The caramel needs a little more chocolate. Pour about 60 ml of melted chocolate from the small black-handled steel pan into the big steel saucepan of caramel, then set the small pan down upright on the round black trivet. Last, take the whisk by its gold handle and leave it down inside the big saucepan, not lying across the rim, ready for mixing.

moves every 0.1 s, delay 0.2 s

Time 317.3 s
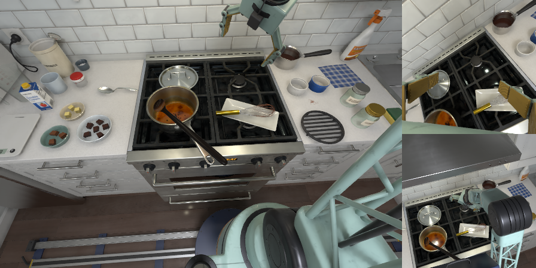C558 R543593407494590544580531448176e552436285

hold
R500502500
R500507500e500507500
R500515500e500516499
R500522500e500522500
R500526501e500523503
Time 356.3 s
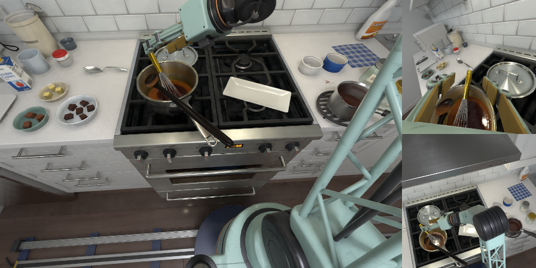C558 R470582394425557534562542567090e545440298

R534474484
R527480487
R518488491
R508495496
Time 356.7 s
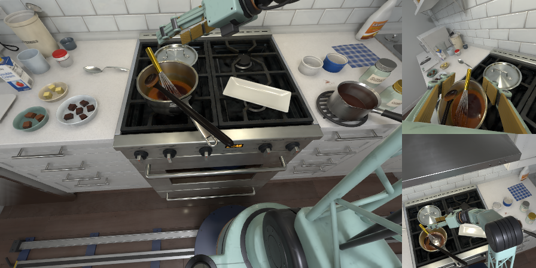C558 R484571388425557534562542567090e551435282

hold
hold
hold
hold
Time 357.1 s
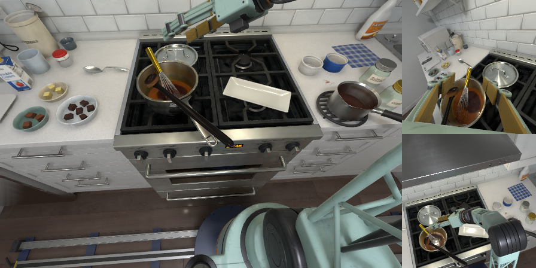C558 R487569386425557534562542567090e553434276

hold
hold
hold
hold
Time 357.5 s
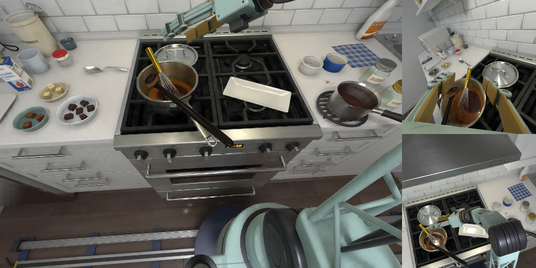C558 R487569386425557534562542567090e553434277

hold
hold
hold
hold
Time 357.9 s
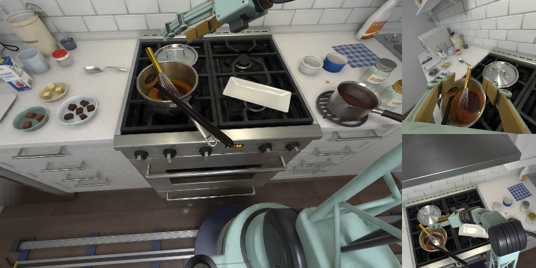C558 R487569386425557534562542567090e553434277

hold
hold
hold
hold
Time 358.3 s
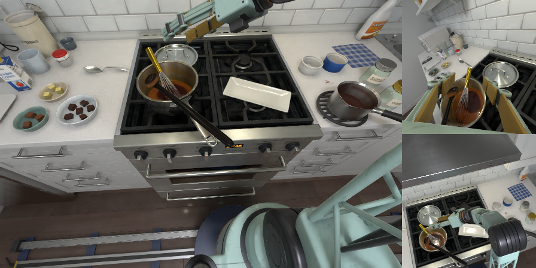C558 R487569386425557534562542567090e553434277

hold
hold
hold
hold
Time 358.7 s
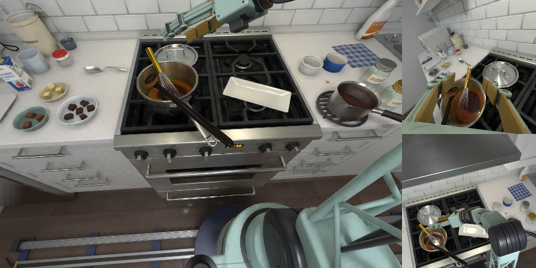C558 R487569386425557534562542567090e553434277

done
